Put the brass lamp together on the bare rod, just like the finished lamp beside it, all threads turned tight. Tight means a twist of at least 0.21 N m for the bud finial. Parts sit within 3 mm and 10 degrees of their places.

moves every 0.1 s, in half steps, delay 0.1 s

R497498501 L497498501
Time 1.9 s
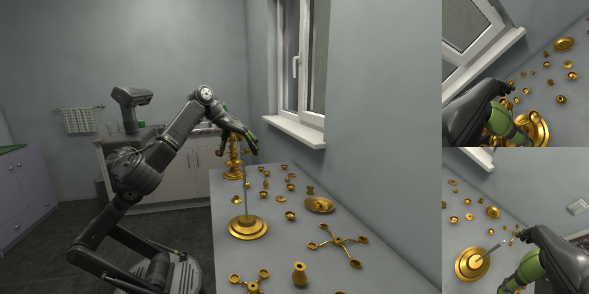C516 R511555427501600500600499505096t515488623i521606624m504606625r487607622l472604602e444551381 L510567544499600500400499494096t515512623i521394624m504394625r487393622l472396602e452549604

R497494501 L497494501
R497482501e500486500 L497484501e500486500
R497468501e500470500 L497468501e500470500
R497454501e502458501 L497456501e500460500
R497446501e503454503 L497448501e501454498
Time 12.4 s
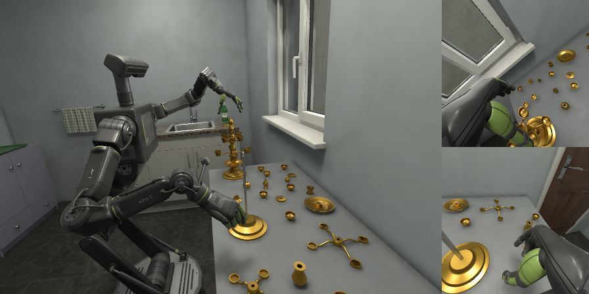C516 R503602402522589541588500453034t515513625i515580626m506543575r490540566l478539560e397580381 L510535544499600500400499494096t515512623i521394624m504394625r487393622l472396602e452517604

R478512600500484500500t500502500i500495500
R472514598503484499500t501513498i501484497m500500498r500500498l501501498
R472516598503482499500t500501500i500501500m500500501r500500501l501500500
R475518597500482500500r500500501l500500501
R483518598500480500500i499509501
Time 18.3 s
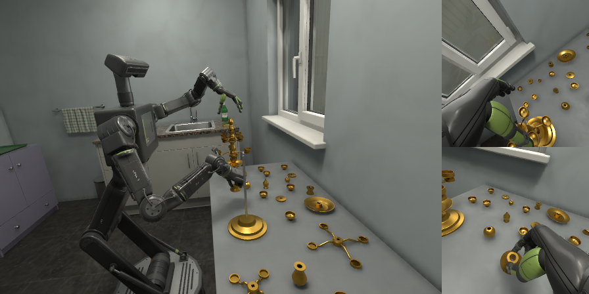C516 R510612485492588546598499518010t515529624i515562625m507545563r490543556l478542551e433597414 L510535544499600500400499494096t515512623i521394624m504394625r487393622l472396602e452517604

R497400459
R496400454
R498400453
R499402451499500502500
R500402449
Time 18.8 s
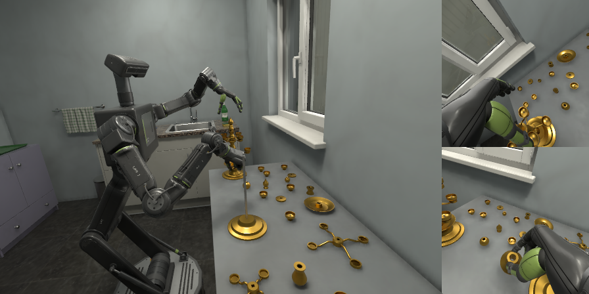C516 R510586474492588546598499518010t515529624i515562625m507545563r490543556l478542551e441588407 L510535544499600500400499494096t515512623i521394624m504394625r487393622l472396602e452517604

R500404449
R500406448
R502408442500502500500
R502410435
R504418430499502502500
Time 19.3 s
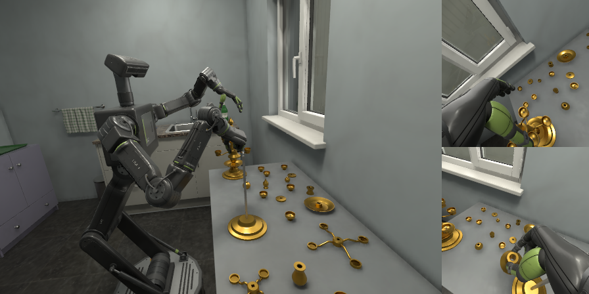C516 R510561460492588546598500518010t515529624i515562625m507545563r490543556l478542551e449574400 L510535544499600500400499494096t515512623i521394624m504394625r487393622l472396602e452517604

R508428423499502502500e504440461
R511444415500504500500e486444451
R512462411500504500500e480458458
R511480420500504500500
R512494432500504500500
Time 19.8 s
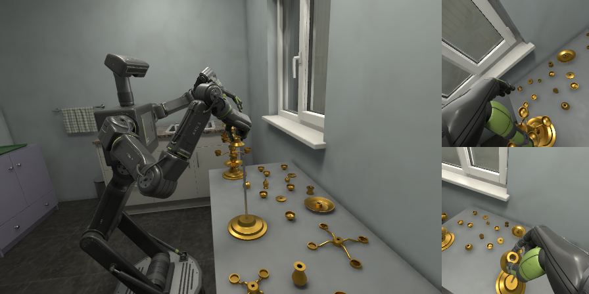C516 R513544438493588546599500515010t515529624i515562625m507545563r490543556l478542551e449560389 L510535544499600500400499494096t515512623i521394624m504394625r487393622l472396602e452517604

R510502451500504500500
R507506466500504500500
R501504484
hold
R497496503
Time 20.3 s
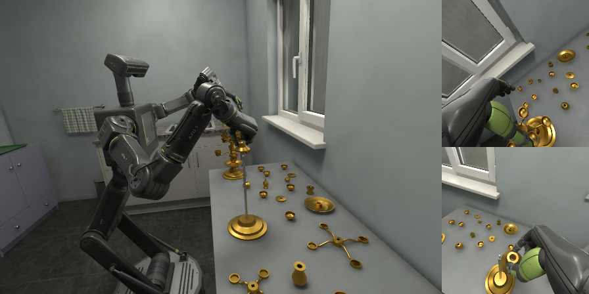C516 R516545425494588547599501512010t515529624i515562625m507545563r490543556l478542551e445559386 L510535544499600500400499494096t515512623i521394624m504394625r487393622l472396602e452517604

hold
hold
hold
R497496503
R496494505
Rt504524491
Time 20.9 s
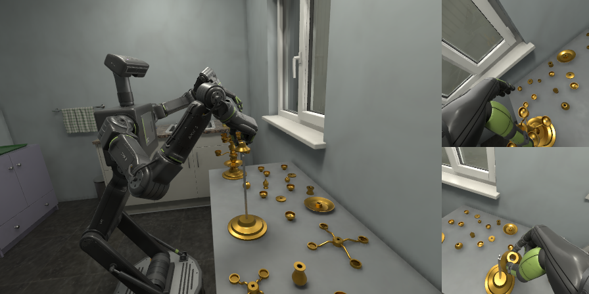C516 R516545426494588547599500512010t515529624i515562625m507545563r490543556l478542551e445559386 L510535544499600500400499494096t515512623i521394624m504394625r487393622l472396602e452517604

R497496503
hold
hold
R498496512
R501498523
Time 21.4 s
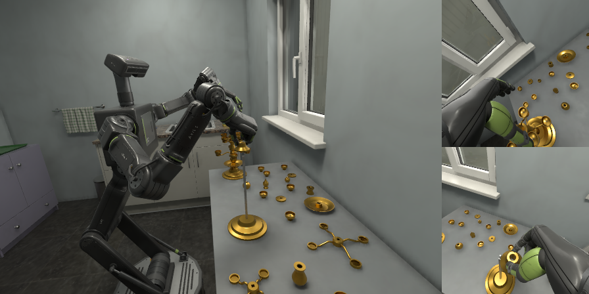C516 R516545426494588547599500512009t516529624i515563625m507545563r490543556l478542551e445559386 L510535544499600500400499494096t515512623i521394624m504394625r487393622l472396602e452517604

R503500530499500497500
R503502535
R502506532499500497500
R500508525
R499508515
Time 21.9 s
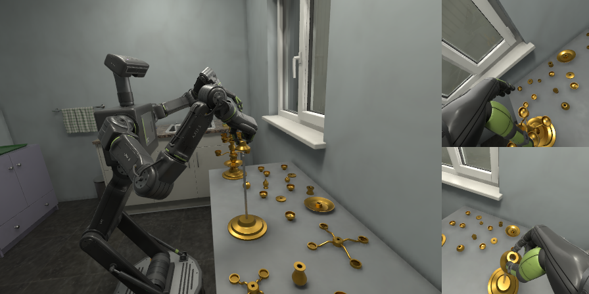C516 R517547434495589546599499512009t516529624i515563625m507545563r490543556l478542551e448561389 L510535544499600500400499494096t515512623i521394624m504394625r487393622l472396602e452517604

R498506506
R497512501
R496518501
R496520501
R497520501
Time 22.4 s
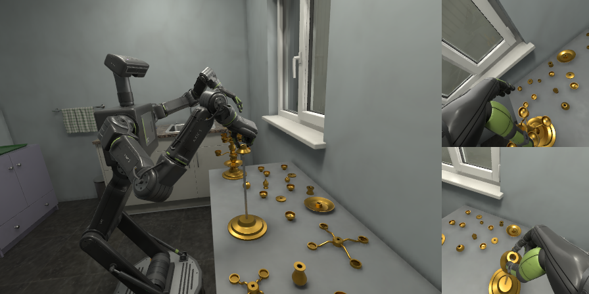C516 R517551435495589546599499512009t516529624i515563625m507545563r490543556l478542551e446563389 L510535544499600500400499494096t515512623i521394624m504394625r487393622l472396602e452517604

R497520501
R497522501
R497528501
R497538501
R497548501
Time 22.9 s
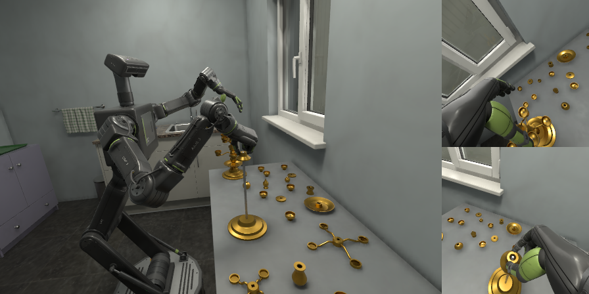C516 R517558435496589546599499512009t516529624i515563625m507545563r490543556l478542551e443567388 L510535544499600500400499494096t515512623i521394624m504394625r487393622l472396602e452517604

R497556501
R497564501
R497570501
R496574501
R496574501
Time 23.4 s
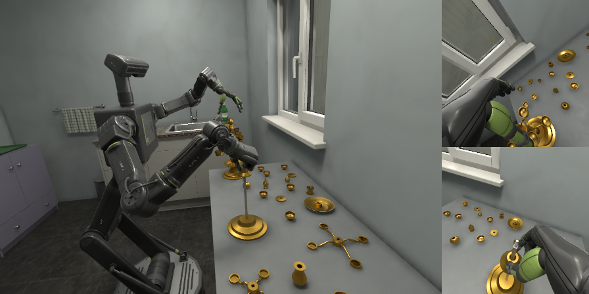C516 R518575435495589546599499512009t516529624i515563625m507545563r490543556l478542551e435574388 L510535544499600500400499494096t515512623i521394624m504394625r487393622l472396602e452517604

R497574501
R497574501
R497574501
R495574503
R495572503e479530518
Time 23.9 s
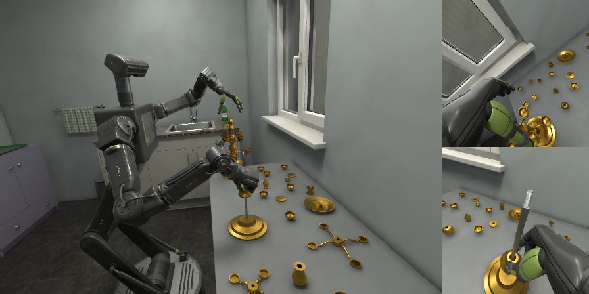C516 R518596435496589546599499512009t516529624i515563625m507545563r490543556l478542551e428582390 L510535544499600500400499494096t515512623i521394624m504394625r487393622l472396602e452517604

R497568501
R497562501
R496554501
R496542501
R497534501
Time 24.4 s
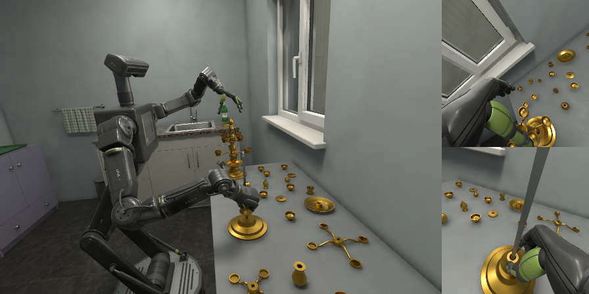C516 R518614435496589546599499512009t516529624i515563625m507545563r490543556l478542551e423589394 L510535544499600500400499494096t515512623i521394624m504394625r487393622l472396602e452517604

R497526501
R497518501
hold
R497500501
hold
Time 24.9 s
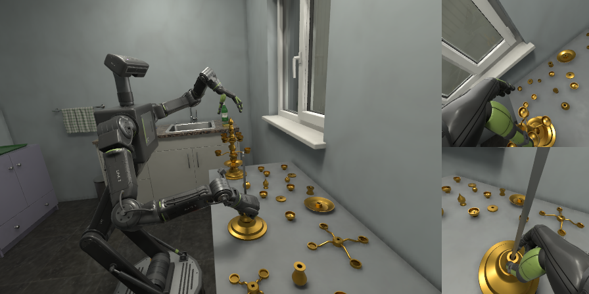C516 R518621435496589546599499512009t516529624i515563625m507545563r490543556l478542551e422590395 L510535544499600500400499494096t515512623i521394624m504394625r487393622l472396602e452517604

hold
R497498501t501512497i502488497
Rt501500500i500499500
Rt500498500i500502500
Rt501496500i500504500
R497498501t500490500i500510500m500500502r500499502l500499501
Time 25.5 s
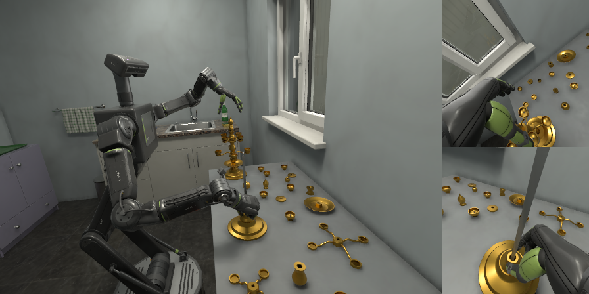C516 R518621435496589546599499512012t515527624i515565626m507545563r490543556l478542551e422590395 L510535544499600500400499494096t515512623i521394624m504394625r487393622l472396602e452517604

Rt500487500i500515499m500499506r500497503l501497503
Rt500491500i500510499r500498506l500499504
Rt500497500m499500506r500499504l500499503
Rm499500506r500500503l500501504
Rr500500502
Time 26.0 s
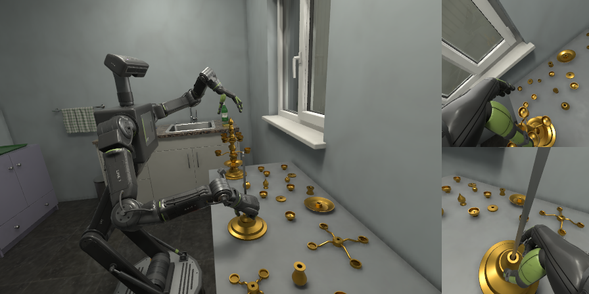C516 R518621435496589546599499512031t515515624i515579625m506544570r490540562l478540555e422590395 L510535544499600500400499494096t515512623i521394624m504394625r487393622l472396602e452517604

R497492495500502500500r500500502
R498486487500506500500r500500502l500500501
R495474477500510500500r500500502
R488462467500514500500r500500502
R480450458498518499500l501499501
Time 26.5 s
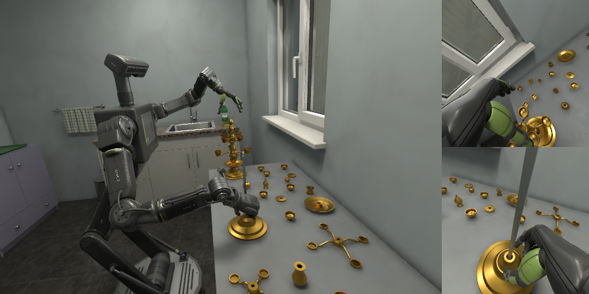C516 R517619432497589546600499507031t515516624i515579625m506544574r490540564l478540558e421589394 L510535544499600500400499494096t515512623i521394624m504394625r487393622l472396602e452517604

R472440449498522499500m500500501
R465430445500526500500
R461424445500526500500l500499501
R459420447500526500500e464474469
R457418446500526500500e466474474
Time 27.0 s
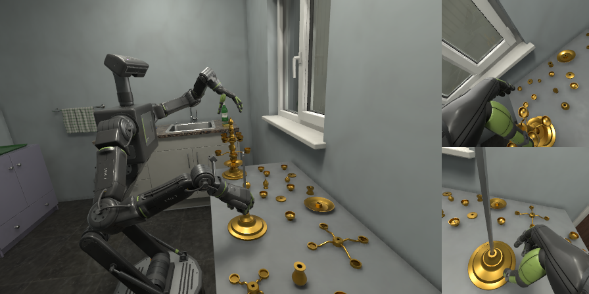C516 R510602418508589545599499486031t515516624i515579625m506544575r490540566l479539559e411583384 L510535544499600500400499494096t515512623i521394624m504394625r487393622l472396602e452517604

R455418450499526502500e469474477
R457414452499526502500
R458414455499526502500
R457412459500524500500
R457410463500524500500
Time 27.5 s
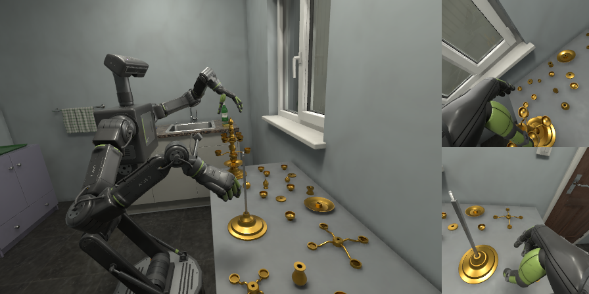C516 R499580404518589542593499462031t515516624i515579625m506544575r490540566l478539560e403576378 L510535544499600500400499494096t515512623i521394624m504394625r487393622l472396602e452517604

R459408465499526502500
R462406469499526502500
R464404474500524500500
R469408479500522500500
R475418486499520502500
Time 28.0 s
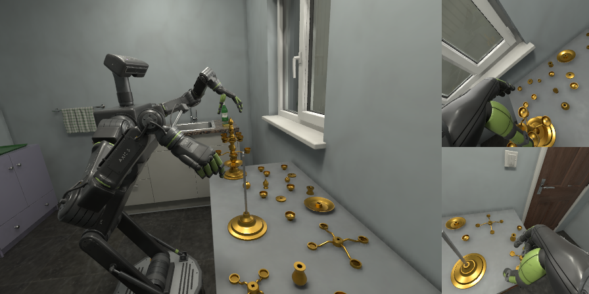C516 R489556394528589537581499441031t515516624i515579625m506544575r490540566l478539560e404567373 L510535544499600500400499494096t515512623i521394624m504394625r487393622l472396602e452517604

R482432492499516502500
R489448496500512500500
R492466499500508500500
R495484503
hold
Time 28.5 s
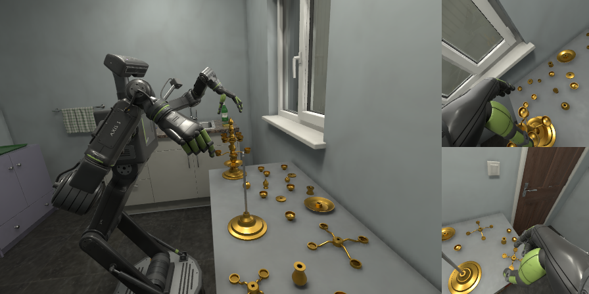C516 R485540392532589533572499431031t515516624i515579625m506544575r490540566l478539560e407555369 L510535544499600500400499494096t515512623i521394624m504394625r487393622l472396602e452517604

hold
B500500501
B501501507
B504504518
B507507532
B509510545
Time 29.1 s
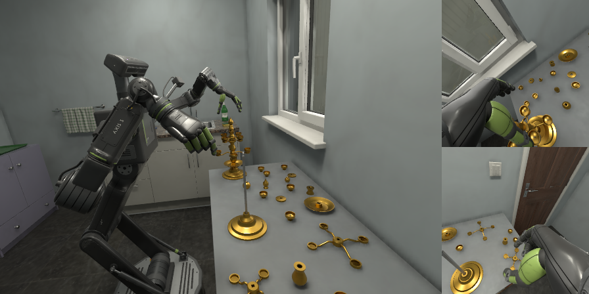C516 R488540394532589534574499432031t515516624i515579625m506544575r490540566l478539560e411554370 L509535547499600501400499491096t515512623i521394624m504394625r487393622l472396602e450517606

B511513555
R499496504 B513515563
B514516570
B515517575
B515518576
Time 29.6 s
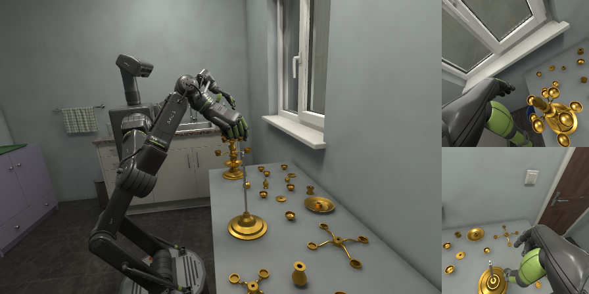C516 R513540427524589539586499450031t515516624i515579625m506544575r490540566l478539560e443554386 L502535580499600500404499470096t515512623i521394624m504394625r487393622l472396602e431517625

B514517574
B513516570
B513515565
B512513557
B509510547
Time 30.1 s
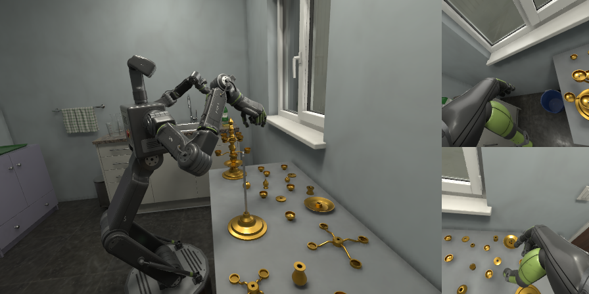C516 R534539473512589544597499475031t515516624i515579625m506544575r490540566l478539560e477554415 L482535618499600500416499446096t515512623i521394624m504394625r487393622l472396602e402517643

B507508535
B505505522
hold
hold
hold
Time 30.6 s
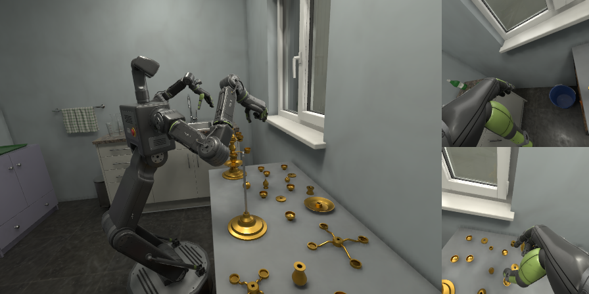C516 R539539495507589545599499486031t515516624i515579625m506544575r490540566l478539560e490554430 L470535633499600500423499437096t515512623i521394624m504394625r487393622l472396602e389517648

hold
hold
hold
hold
hold
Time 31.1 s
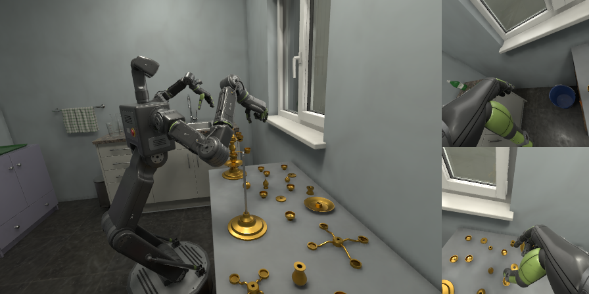C516 R539540494507589545599499486031t515516624i515579625m506544575r490540566l478539560e489554430 L471535632499600500422499437096t515512623i521394624m504394625r487393622l472396602e389517648

hold
R501506496500506500500
R506516494500512500500t500505500i500495500m500500499r500500499l501501499
R514536488500514500500t499500500i500500501r500501500l501500500
R523552480500514500500t500499500i500500501
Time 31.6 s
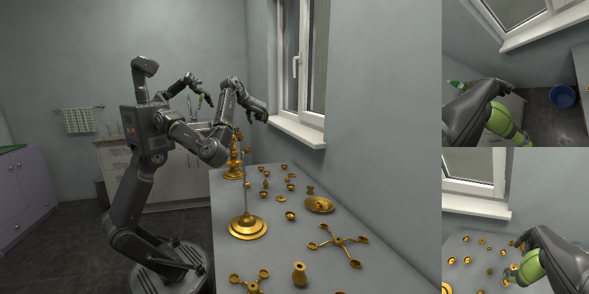C516 R540541493509589545598499482029t515517624i515578625m506544574r490540566l479539559e489556430 L471535632499600500423499437096t515512623i521394624m504394625r487393622l472396602e389517648

R531568474500514500500t500498500r500500501
R536578472501516498500m500500501
R539584471501518498500
R538584473500518500500
R540584473500520500500e468534502
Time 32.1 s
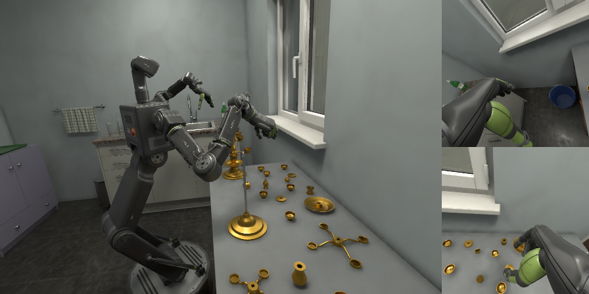C516 R550561487515589544595500468030t515516624i515578626m506543574r490540566l479539560e481571432 L471535632499600500423499437096t515512623i521394624m504394625r487393622l472396602e389517648

R542584476499524497500
R543586476499528497500
R545584477500530500500
R549580478500534500500
R552578477501536498500
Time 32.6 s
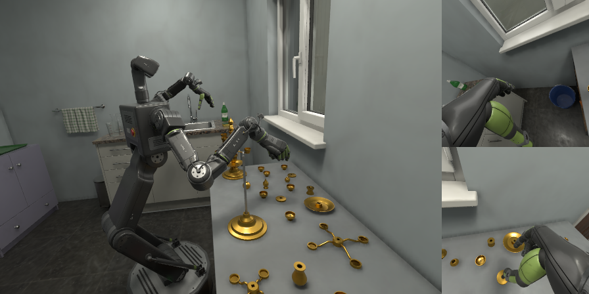C516 R563584479525589539585500447030t515516624i515578626m506544575r490540566l479539560e475579434 L471535632499600500423499437096t515512623i521394624m504394625r487393622l472396602e389517648

R557574474499534497500e515516526
R558570471499530497500
R560566465501528498500
R560566463501526498500
R560564463501524498500
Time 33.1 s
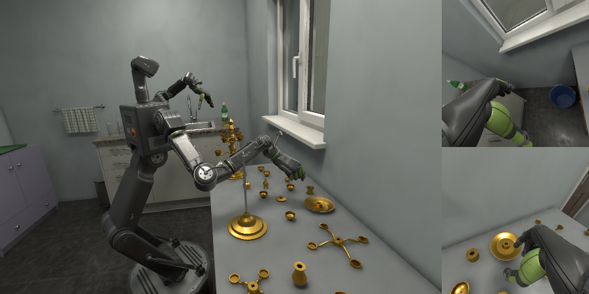C516 R580605471535589531566500425030t515516624i515578626m506544575r490540566l479539560e479584442 L471535632499600500423499437096t515512623i521394624m504394625r487393622l472396602e389517648

R558560464501522498500
R550554468501518498500
R542546476501518498500
R530534485498516499500
R520524492498514499500
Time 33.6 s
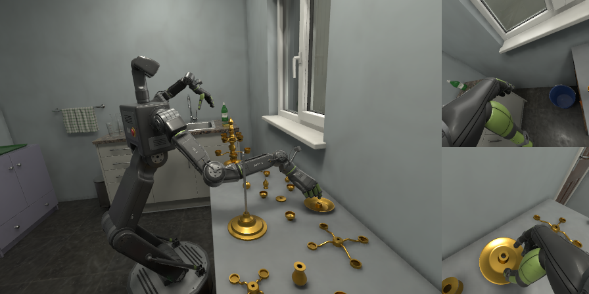C516 R595623462540588524551500414030t515516624i515578626m506544575r490540566l479539560e487586453 L471535632499600500423499437096t515512623i521394624m504394625r487393622l472396602e389517648

R509510497
hold
hold
hold
hold
hold
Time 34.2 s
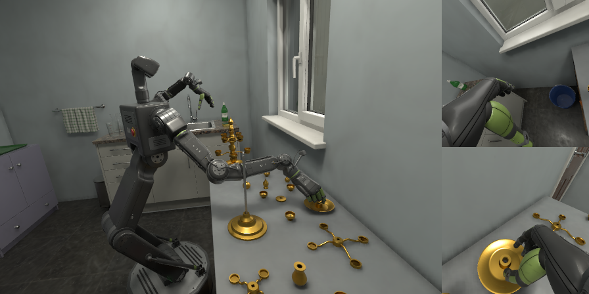C516 R598626461542588521546500411030t515516624i515578626m506544575r490540566l479539560e490586458 L471535632499600500423499437096t515512623i521394624m504394625r487393622l472396602e389517648

R498496499
hold
R498494499
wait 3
R505510504501500498500t500505500i500494499
R512522508
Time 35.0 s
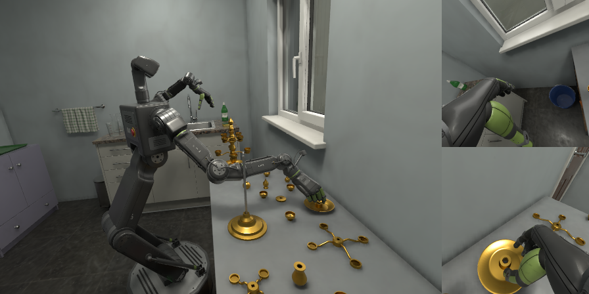C516 R598626461542588521546500411029t515516624i515578626m506544575r490540566l479539560e490585458 L471535632499600500423499437096t515512623i521394624m504394625r487393622l472396602e389517648

R511530510i500494500
R508528507t500504500i500496500
R501520504i500496500
R497510501t500504500i500495500 L496498501
R498504499t500504500
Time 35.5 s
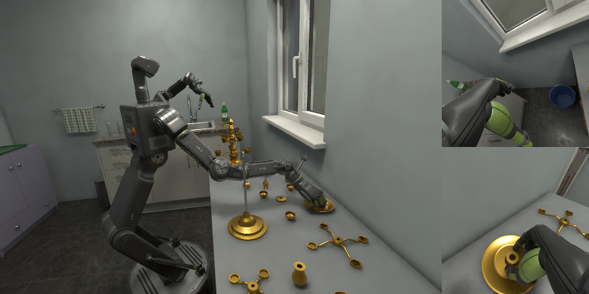C516 R601634463542588521546500411018t515523624i516569625m506544575r490540566l479539560e492586463 L471535632499600500423499437096t515512623i521394624m504394625r487393622l472396602e389517648

Rt500504500i500495500
R497496501t500504500i500495500
Rt500499500i500495500
Rt500506499i500494498m500500499r500500499
Rt501518495i502483494m500500497r500500497l500500498
Rt503528490i504474489l500500497
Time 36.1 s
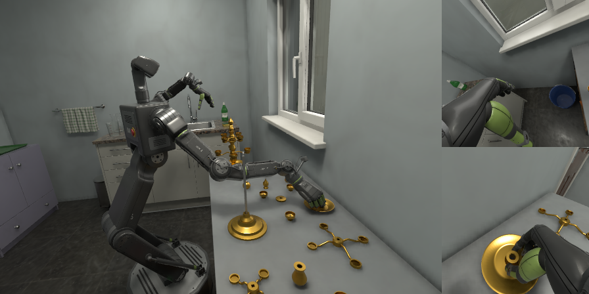C516 R601634463542588521546500411013t515526624i515564625m506544574r490540566l479539560e493586463 L471535632499600500423499437096t515512623i521394624m504394625r487393622l472396602e389517648

Rt503530489i505473488m500500497r500500497l501500497
Ri505472488m500500497r500500497l501501497
Rm500500497r500500497
Rt503529489m500500497r500500497l500500498 L495498503
R498492499m500500497r500500497l500500498 L488492517497500501500
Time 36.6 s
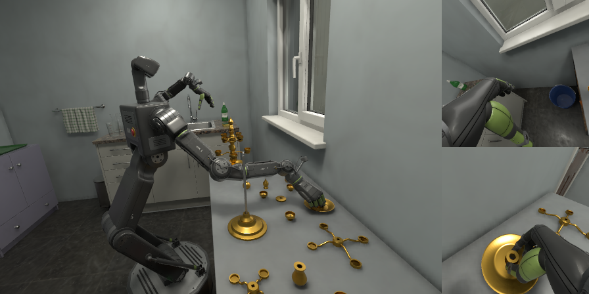C516 R601635463542588521546500411011t515528624i517563625m506544569r490540561l479540555e493586463 L471535632499600500423499437096t515512623i521394624m504394625r487393622l472396602e389517648

R498488499 L481486534
R498484499m500500497r500501498l500501498 L473480552495500503500
R496482501 L468476567494498504500
R496478501t506528489m500500497r499501498e501494490 L463478574494498504500
R497476501 L462482572494496504500
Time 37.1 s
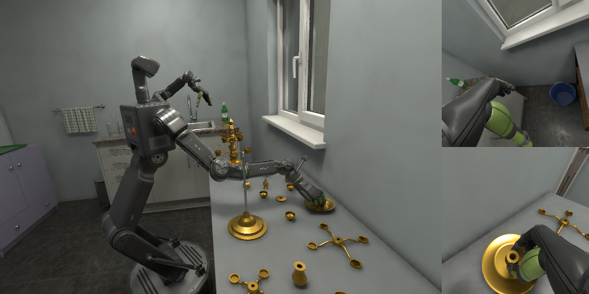C516 R601633463542588521546500411010t513528624i518563625m506544565r491541558l479540552e492586463 L466531642497600496423495437096t515512623i521394624m504394625r487393622l472396602e383517649

R497466503501496498500m500501498r500501499l500501499 L468488559495496503500
R493456508500492500500 L475492544495498503500
R490446518500486500500 L484496524
R486440531500484500500t506528489r499502499
R481430544500480500500
